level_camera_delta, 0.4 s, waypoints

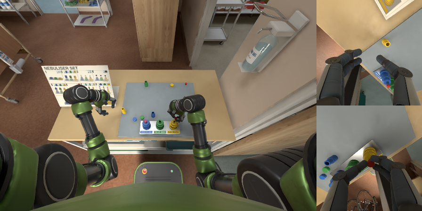R 105 698 316, 4 100 -1, 84 -4 -54, 7, tips 0 -12 144, 12 11 146, -12 14 146. L -293 660 353, 1 100 0, 69 0 72, 33, tips 0 25 146, 12 -25 147, -12 -25 147. Base. Head 0 60. Camera 1652, 0 87 50, 100 0 0

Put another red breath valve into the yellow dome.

R495506490499500500493t500503499i500498499m500493498 L500500500500500500501t500500500i500500500m500500500 B500500500 E500500
